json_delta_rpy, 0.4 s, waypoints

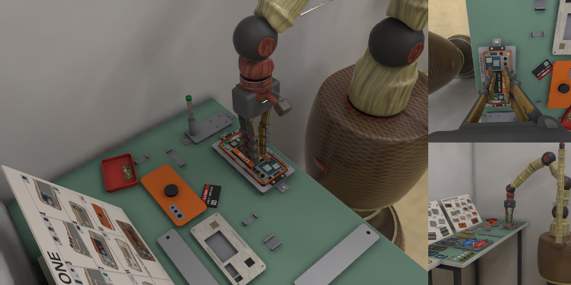R 472 31 911, 0 9 -100, 99 12 2, 21. Base. Camera 843 512 1567, -33 -61 -72, -86 51 -4

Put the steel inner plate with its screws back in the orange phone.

{"arm": {"position": {"x": 83.3, "y": 73.8, "z": -0.3}, "rotation": {"roll": 12.1, "pitch": -0.6, "yaw": 0.4}, "grip": 0.55}, "base": {"forward": 0.1, "left": -0.2, "turn_left": 0.0}}
